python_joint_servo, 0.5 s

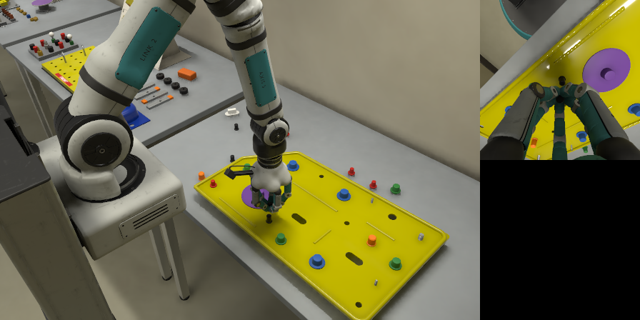R joints 10 36 132 2 12 -13, 419 -59 70, 0 1 -100, 100 2 0, 8, tips 0 -12 146, 11 -4 145, 7 9 145, -8 9 145, -11 -4 145. Torso joints 875. Base. Camera -93 -666 885, 44 63 -64, 79 -61 -6
arm.servo_j([0.171, 0.635, 2.296, 0.042, 0.214, -0.229])
arm.gripper.move(0.008)
arm.move_thumb(0.000, -0.012, 0.146)
arm.move_index(0.011, -0.004, 0.145)
arm.move_middle(0.007, 0.009, 0.145)
arm.move_ring(-0.008, 0.009, 0.145)
arm.move_little(-0.011, -0.004, 0.145)
torso.move(0.875)
base.move(0.000, 0.000, 0.000)

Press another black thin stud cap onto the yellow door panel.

arm.servo_j([0.452, 0.705, 2.107, -0.005, 0.331, -0.275])
arm.gripper.move(0.000)
arm.move_thumb(0.000, 0.001, 0.138)
arm.move_index(-0.005, 0.003, 0.134)
arm.move_middle(-0.002, -0.006, 0.134)
arm.move_ring(0.003, -0.007, 0.133)
arm.move_little(0.006, 0.001, 0.134)
